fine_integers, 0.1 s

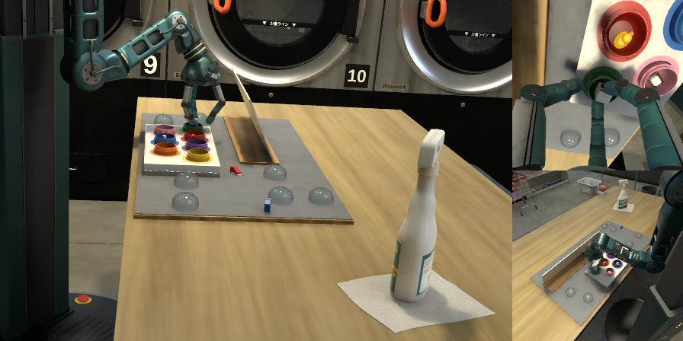R 246 241 76, 0 0 -100, -93 -37 0, 29, tips 0 -30 152, 16 9 153, -17 10 153. Base. Camera 1205 -1396 560, -41 86 -31, 89 45 8
24607,24090,7593,25986,-17608,12,2897,0,-2997,15208,1623,937,15290,-1701,982,15290,0,0,0

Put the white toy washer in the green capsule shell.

24573,24037,7252,26004,-17610,18,2748,0,-3010,15212,1516,891,15291,-1675,925,15241,4,-1,6
